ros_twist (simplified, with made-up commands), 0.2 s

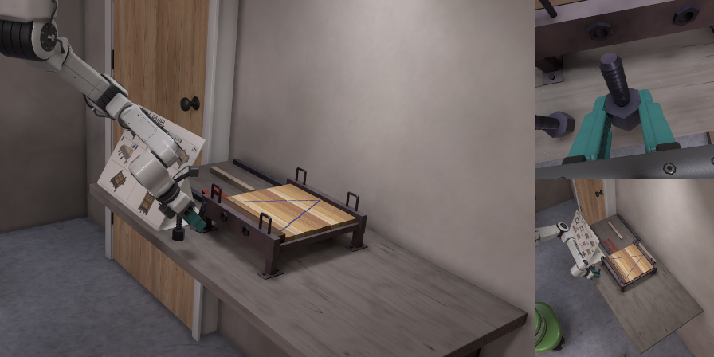R 705 -173 93, 64 -7 -76, -4 -100 6, 31. Base. Camera -196 -1518 842, 61 71 -35, 78 -62 8

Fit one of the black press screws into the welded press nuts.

twist: {linear: {x: 0.009, y: -0.071, z: 0.009}, angular: {x: -0.23, y: 1.04, z: -0.21}}
gripper: {position: 0.000}
cmd_vel: {linear: {x: 0.000, y: 0.000}, angular: {z: 0.00}}
